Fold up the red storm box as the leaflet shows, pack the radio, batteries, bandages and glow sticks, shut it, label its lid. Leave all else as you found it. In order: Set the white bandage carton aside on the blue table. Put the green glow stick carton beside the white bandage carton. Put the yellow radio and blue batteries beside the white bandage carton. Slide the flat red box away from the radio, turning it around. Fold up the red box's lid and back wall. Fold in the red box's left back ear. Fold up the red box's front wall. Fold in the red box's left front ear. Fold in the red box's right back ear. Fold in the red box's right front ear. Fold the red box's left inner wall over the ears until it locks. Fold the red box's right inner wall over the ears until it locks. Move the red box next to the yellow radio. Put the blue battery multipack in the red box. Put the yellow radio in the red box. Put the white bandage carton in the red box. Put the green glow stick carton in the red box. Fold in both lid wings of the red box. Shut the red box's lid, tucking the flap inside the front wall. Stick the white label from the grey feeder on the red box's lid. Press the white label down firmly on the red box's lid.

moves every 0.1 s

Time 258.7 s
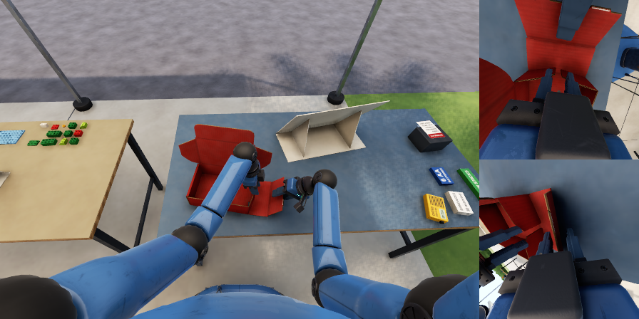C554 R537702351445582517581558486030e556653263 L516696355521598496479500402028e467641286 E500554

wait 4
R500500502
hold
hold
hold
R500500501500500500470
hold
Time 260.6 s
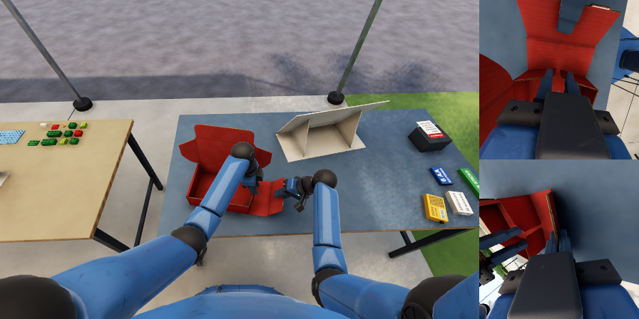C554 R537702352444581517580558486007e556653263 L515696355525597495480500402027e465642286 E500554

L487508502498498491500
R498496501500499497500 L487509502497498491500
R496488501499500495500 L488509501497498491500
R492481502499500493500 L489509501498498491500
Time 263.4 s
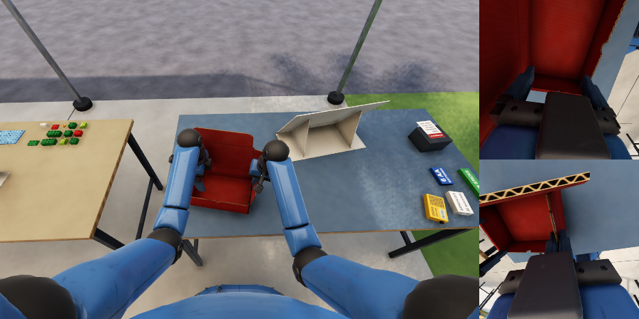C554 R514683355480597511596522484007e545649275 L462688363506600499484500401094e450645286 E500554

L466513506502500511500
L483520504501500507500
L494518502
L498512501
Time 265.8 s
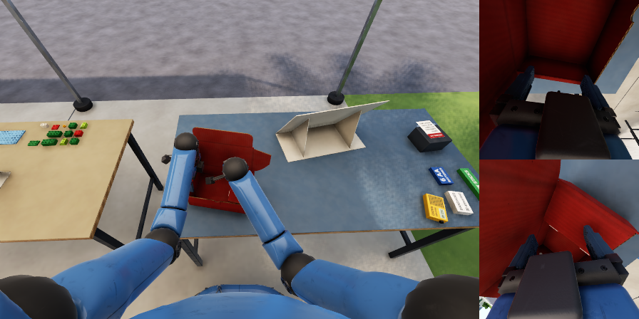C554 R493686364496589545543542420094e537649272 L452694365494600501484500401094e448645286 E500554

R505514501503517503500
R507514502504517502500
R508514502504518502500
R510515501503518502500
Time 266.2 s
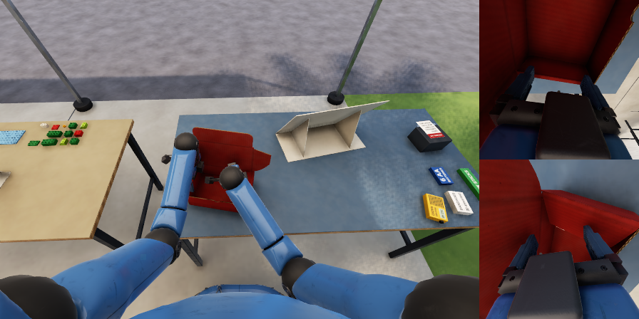C554 R496691364506586550519548415093e537650269 L452694365494600501484500401094e448645286 E500554

R513516500503518502500
R515515499503518503500
R516513499503518503500
R517510499503518502500
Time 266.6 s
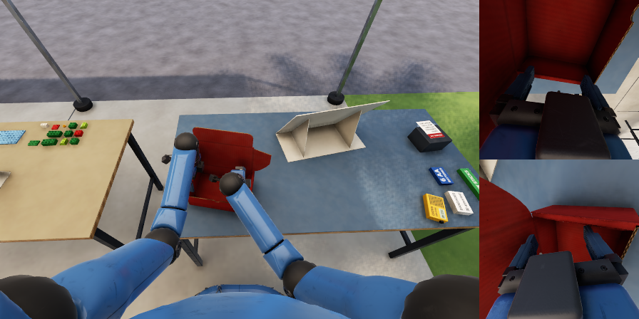C554 R503696363516584551494553415093e538651268 L452693365494600501484500401094e448645286 E500554

R516509498503517501500
R513509499502511499500
R511509500500503497500
R510511500498499497500
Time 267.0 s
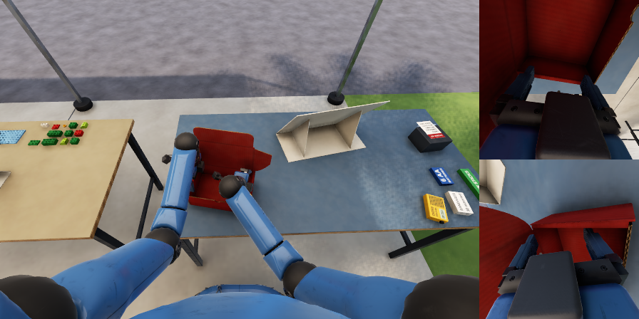C554 R506697363523583552479556420093e538651267 L453694366495600501483500401094e449645286 E500554

R510513500497499497500
R510513500
hold
hold
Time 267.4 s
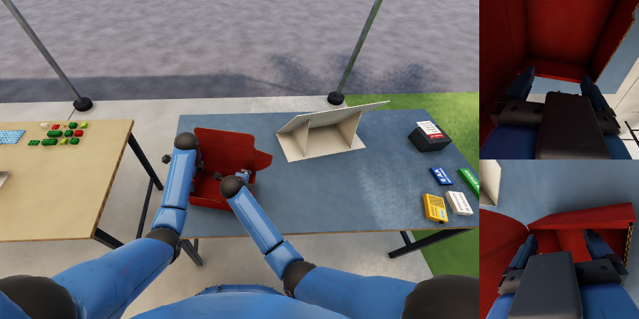C554 R506699363522584550478555419093e538651268 L452693366495600501484500401094e449645286 E500554

hold
R508503500 L499514500
R508501501 L499516500
R508500500 L499517500
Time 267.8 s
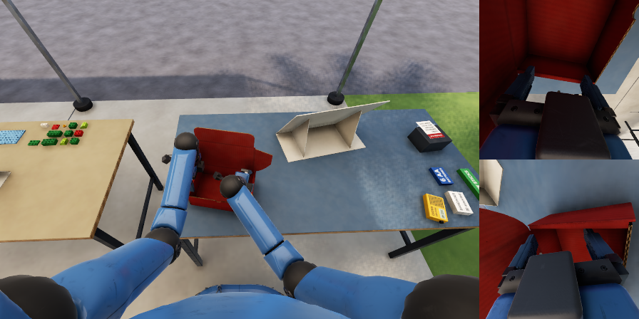C554 R506698363522583551478555419094e538651268 L452694366495600501484500401094e449645287 E500554

R509501500
R509503501
R509504501
hold
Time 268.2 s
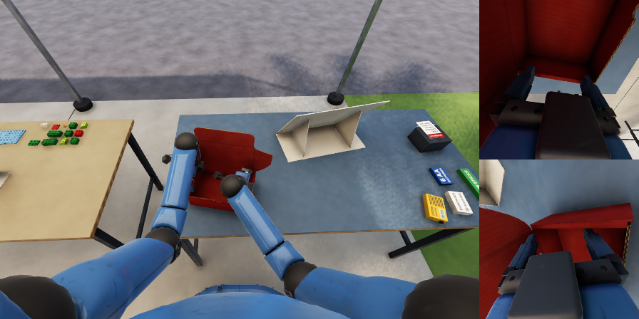C554 R507697363522583551478555419094e539651268 L452694366494600501484500401094e449645287 E500554

R509505501
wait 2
R502508502495495497500
R496511503491492498500
R495516503487492499500
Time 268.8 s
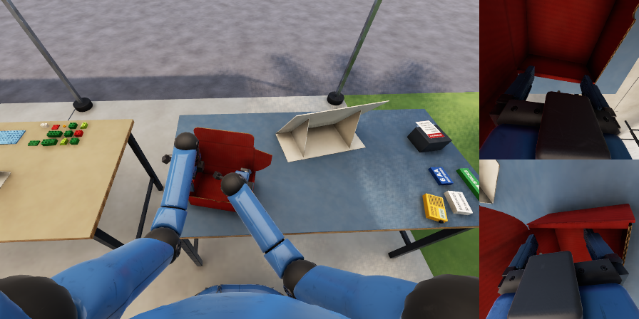C554 R505699363519586547481550415094e538650269 L452694366494600501484500401094e449645287 E500554

R495520502484493501500
R495522501483494502500
R497521500484495501500
R502514500489497500500
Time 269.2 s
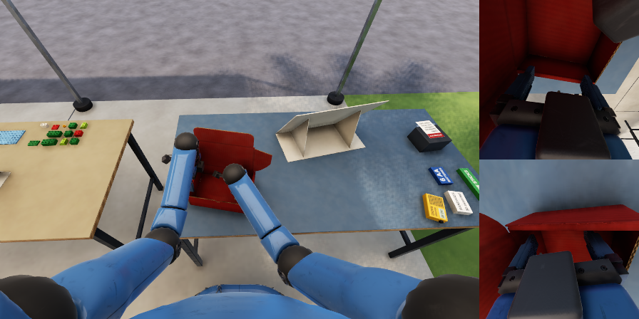C554 R502706362513595528487529405094e535647278 L452694366494600501484500401094e449645287 E500554

R507508501494497499500
R511505500497497498500
R515504499498498497500
R515504499
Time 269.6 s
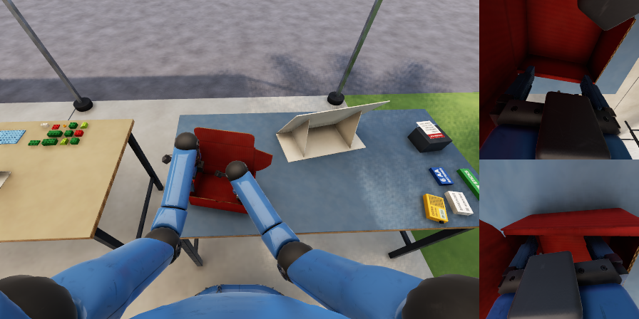C554 R505707362512596524488525404093e536647279 L453694366494600501484500401094e449645287 E500554

R514503499498498497500
hold
hold
hold
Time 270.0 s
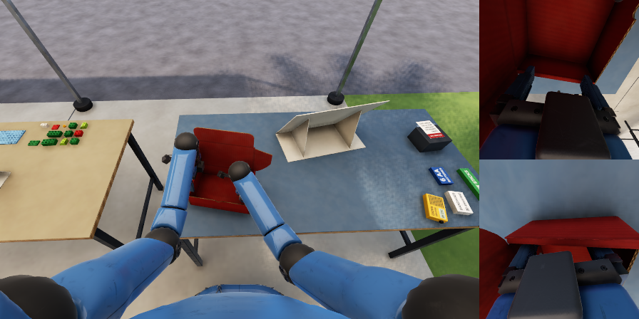C554 R507707361513596523488525404094e536647278 L452694366494600501484500401094e449645287 E500554

hold
R503498502505498498500
R502493503511499498500
R501488504513499497500
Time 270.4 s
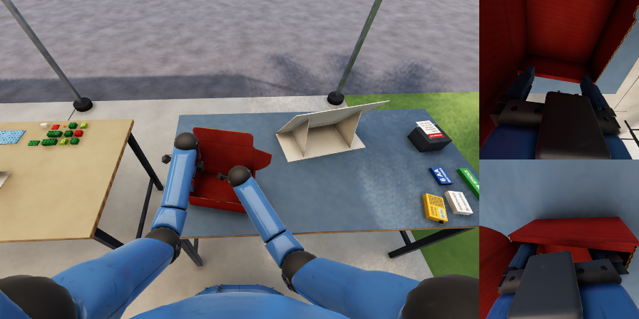C554 R507705361514593534488535407094e538649274 L452693366494600501484500401094e449645287 E500554

R501486505514498497500
R502484504514499497500
R502485502513501496500
R504492503509507496500
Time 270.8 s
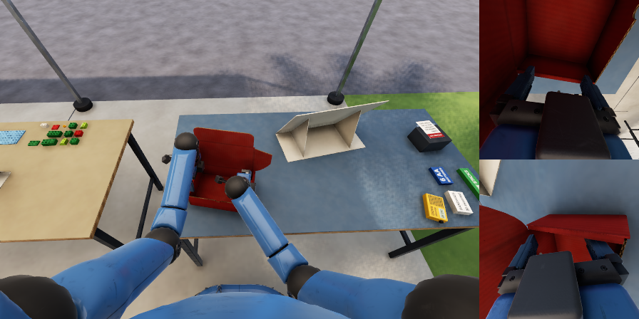C554 R507698362518584552488554417094e540651266 L452694366494600501484500401094e448645287 E500554

R506500505503512498500
R505506505499509499500
R503510503
R502508502
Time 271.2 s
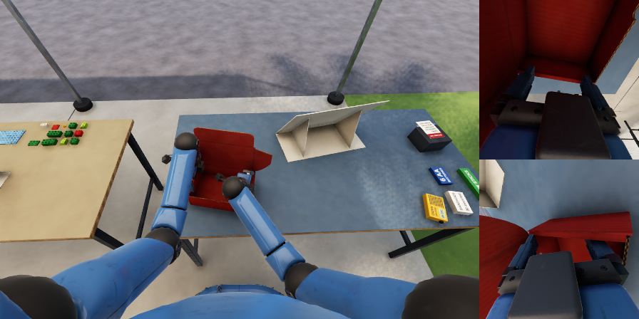C554 R508700362524583550479555419094e539651267 L452694366494600501484500401094e449645287 E500554

hold
hold
R502508503496499499500
R503512504493499500500
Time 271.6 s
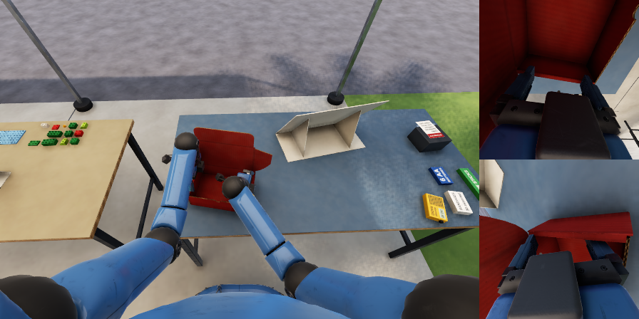C554 R508700363523584549480554418094e539651268 L452694366494600501484500401094e449645287 E500554

R503517504492499502500
R503521504491499502500
R504522504491499502500
R504521504492499502500
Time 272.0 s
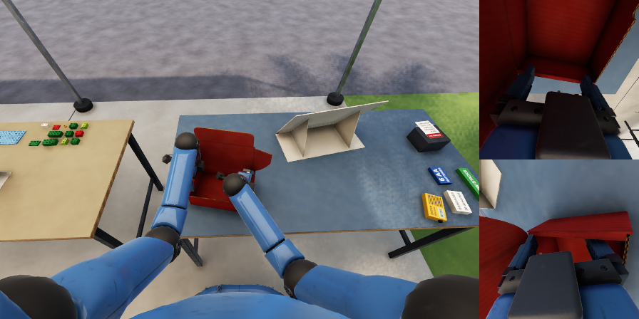C553 R508700364523585548479552417094e538650270 L452694367494600501484500401093e449644289 E500554

R503514504497499500500
R501507503501500499500
R501505503
R501504502497499500500
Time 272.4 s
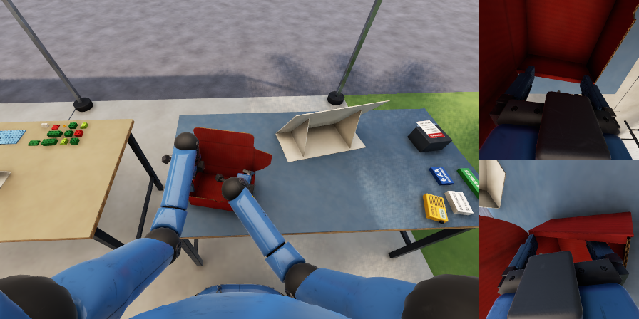C554 R508700363524582551480556420094e539651267 L452693366494600501484500401093e448645287 E500554

hold
hold
R503502502498500496500 L498518501
R506499502498500493500 L498519501
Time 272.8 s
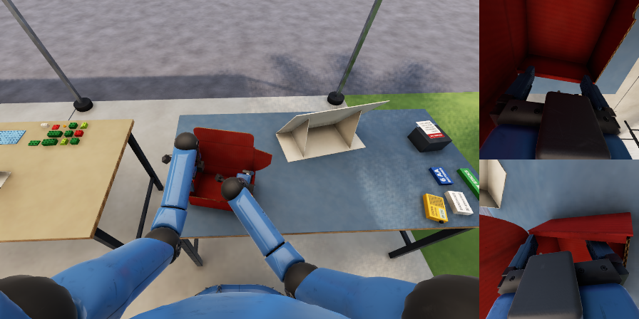C554 R508699363526582551481556420094e538651267 L452694366494600501484500401093e449645287 E500554

R508499501498500491500 L498520500
R509501501498500491500
R510503501498500493500 L499520500
R510505501497500495500
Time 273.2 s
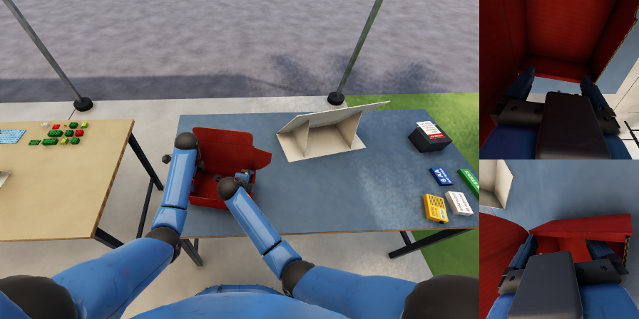C554 R509698363531580551483557420094e538650268 L453694366495600501484500401093e449644287 E500554

R509510501495500497500
R509515502493499498500
R507516502492499500500
R505518502490500501500
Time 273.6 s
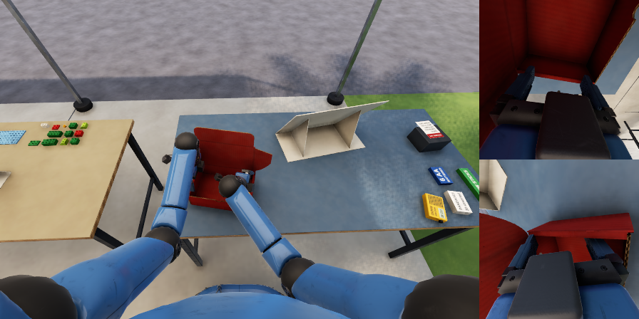C553 R509701364529583547481554418094e537650271 L452694367494600501485500401093e449644288 E500554

R504521502489500501500 L498518500
R504524503490500502500 L499517500
R504525503491501503500 L499514501
R505523503492500502500 L499512501
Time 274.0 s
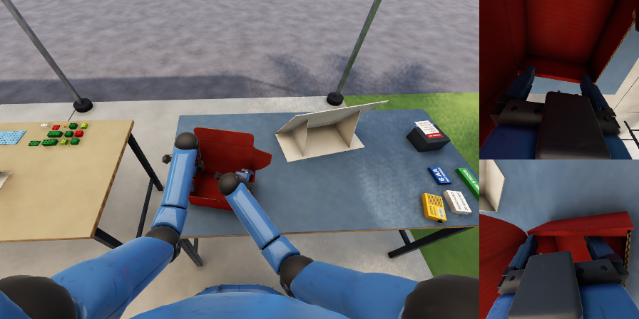C553 R508701364529584546480552417094e536649273 L452694367494600501485500401093e449644289 E500554

R504514502496500500500
R502505502501500499500
R501502501500500500500
hold
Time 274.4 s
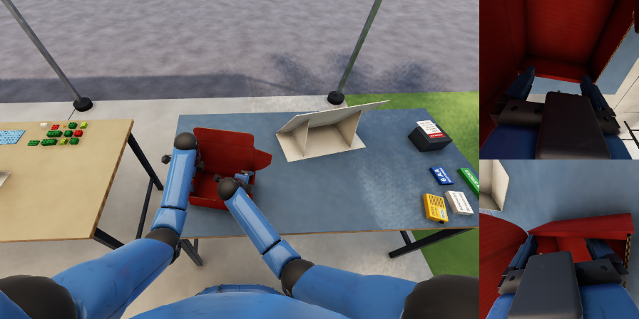C554 R508700362531581550481557420094e536650268 L452693365494600501485500401093e448645286 E500554

hold
R500502502498500500500
hold
R499501502 L498511501500501500460
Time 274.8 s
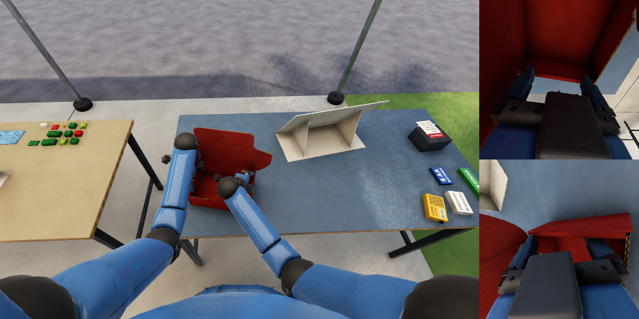C554 R509701362531582549481555419094e536650269 L452693365495600501485500401093e448645286 E500554

R496491499 L499505501500501500460
R493477496 L499497501500501499460
R495463492 L501489501
R501455488499498499500 L505483499500500500460
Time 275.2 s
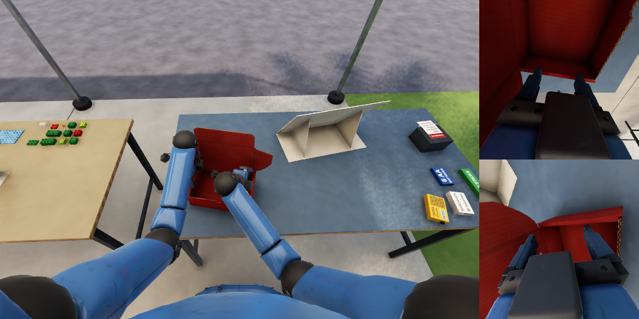C554 R508688358530582548482555418094e537650266 L453690364495600501484500401059e449645284 E500554

R510463486498493498500 L514486489500500500467
R517477487496488497500 L521492479500500499500
R521489490495485495500 L525498474500500498500
R521495492495483495500 L526500474499500498500
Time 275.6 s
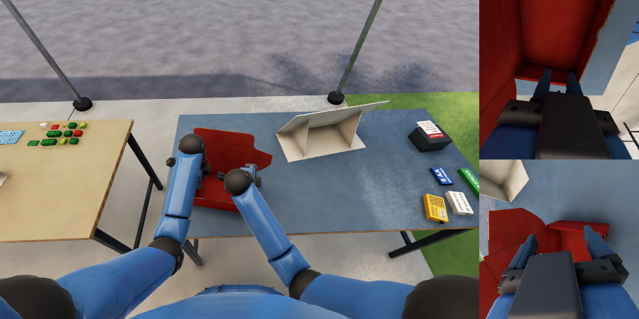C554 R514679354525584549501550414094e541652262 L462687356497600501484501401033e450647280 E500554

R521498492495482495500 L525501474499500498500
R521498492495482495500 L525501474
R521498492495483496500 L525500474500500498500
R522498491495483496500 L524501475
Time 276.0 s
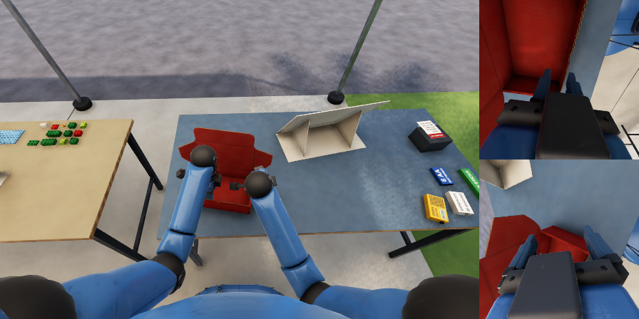C554 R524678350517586548528543414094e548654255 L473687344499600501484501401033e453650271 E500554

R522498491494482495500 L517507482499500499500
R520498492494482495500 L509514490499500499500
R520499493495483495500 L504523496
R519500494495483495500 L501530499
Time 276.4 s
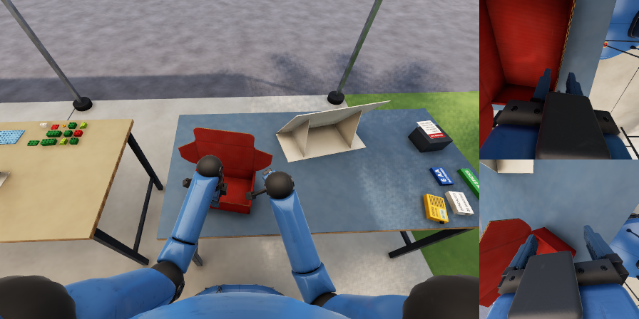C554 R533677347511589545553533422094e551654250 L477695340500600500484500401033e452651266 E500554

R519501495495482495500 L500531500
R517500496495484496500 L500525500
R510500497497490498500 L500514500
R503500499499497499500
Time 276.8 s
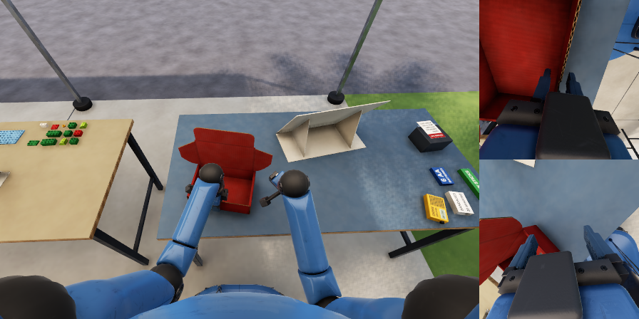C554 R539677345506591542569527432094e552654249 L477704341500600500484500401033e452652265 E500554

hold
hold
R500500500
hold
R501500499
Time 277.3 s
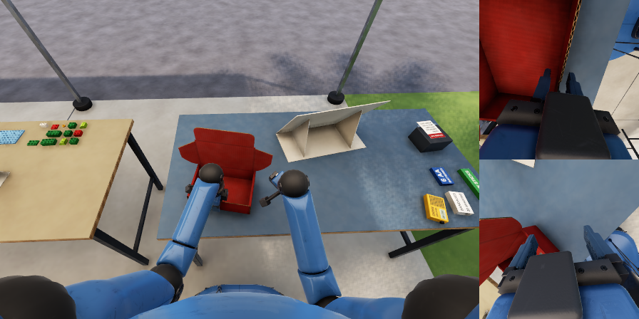C554 R539677345507591542569526432094e552654249 L477704341500600500484500401033e452652265 E500554

L500499499
hold
hold
hold
R507501499498492498488 L500500500500500500466
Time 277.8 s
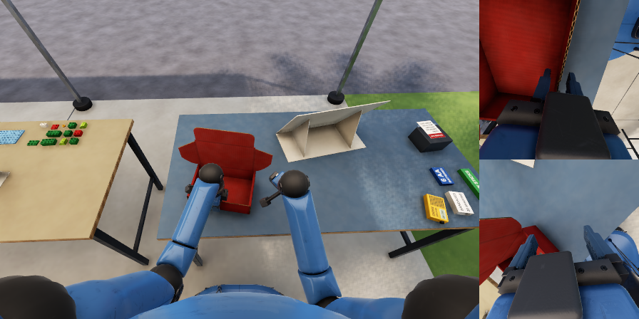C554 R539677345507591542568526432094e552654248 L477703340500600500484500401033e452652264 E500554

R514501498495485496500
R516502498494483496500
R516503499495482496500 L500499500
R515503501495482495500 L501494499503500500500
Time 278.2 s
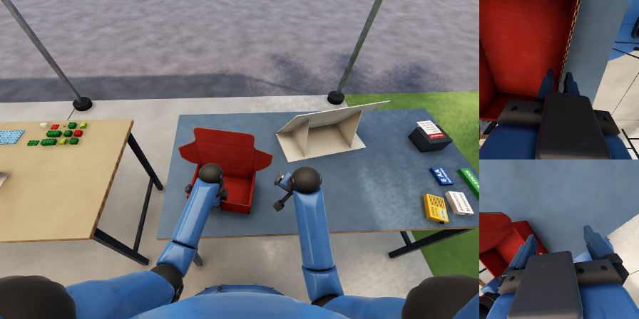C554 R545678344502593536585517450092e553654250 L477703340500600500484500401017e452652264 E500554

R514503502495483495500 L504489497505499499500
R513504502495482495500 L510486493504496499500
R514504502495482495500 L517485491503494500500
R514504503494483496500 L520485490502493500500
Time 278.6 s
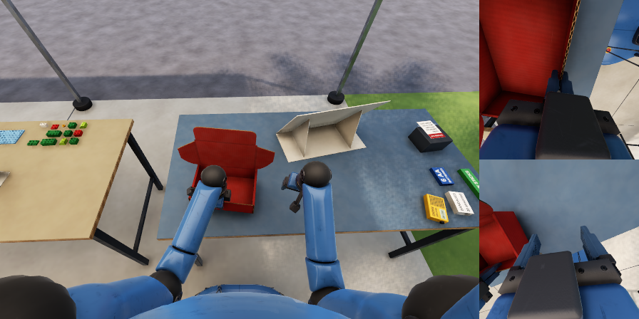C554 R552680346500596530596508474082e553654254 L481698338500600506489506401007e452653261 E500554

R514504502494483496500 L521485490502493500500
R513504502495483496500 L521486491501494500500
R511504502496486496500 L519487492501494499500
R506502502498492497500 L511492494501496499500
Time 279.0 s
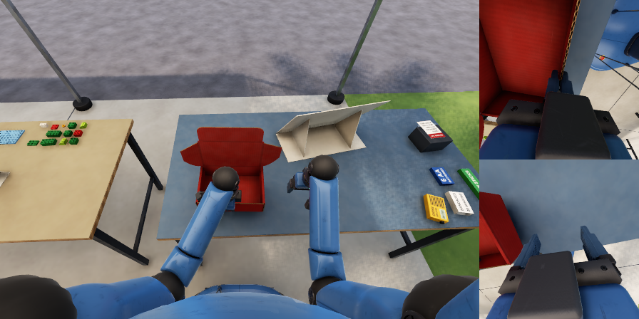C554 R557682346499598522600501498082e554653259 L490692334500600508499508400007e454653260 E500554

R502500500 L503497498
hold
R500500499500500500500
R500500500
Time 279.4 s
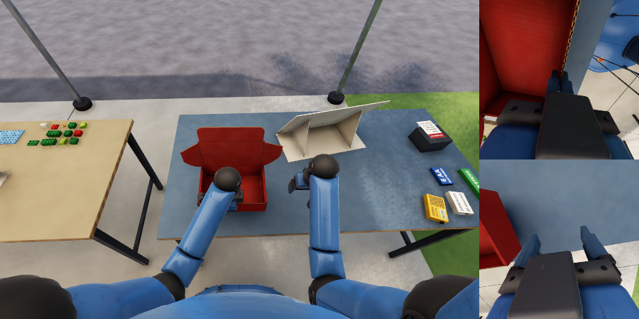C554 R558682347500598521600500501082e554653259 L491691333500600508500508400007e454653260 E500554

hold
B500498500
B501493500
B501487500
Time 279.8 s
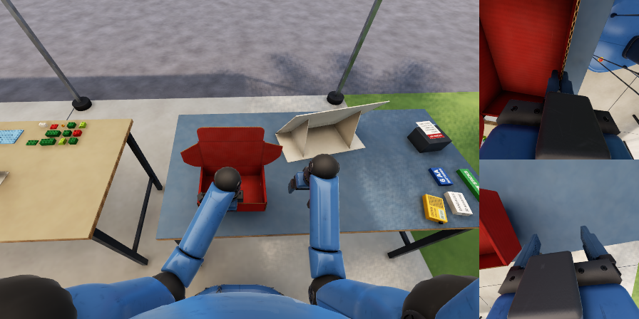C554 R558681347500598521600500501082e554653260 L491691333501600508500508400007e454653260 E500554

B501482501
B502478501
B502474501
B502469501
